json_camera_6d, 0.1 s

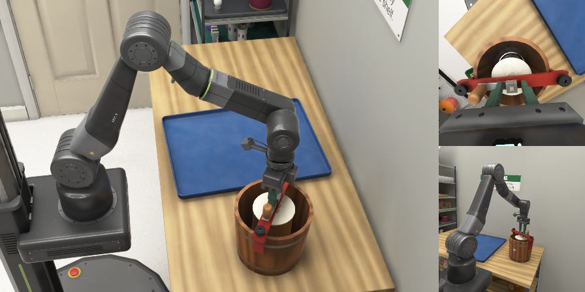R 144 125 1525, -1 70 71, 39 -65 65, 40. Base. Camera 2204, 1 -70 -71
{"arm": {"position": [0.144, 0.125, 1.525], "rotation": [-0.920, -0.284, 0.271, 0.392, -0.651, 0.650], "gripper": 0.040}, "base": [0.000, 0.000, 0.000]}

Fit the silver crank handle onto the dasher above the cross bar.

{"arm": {"position": [0.143, 0.124, 1.525], "rotation": [-0.920, -0.283, 0.271, 0.392, -0.651, 0.650], "gripper": 0.040}, "base": [0.000, 0.000, 0.000]}
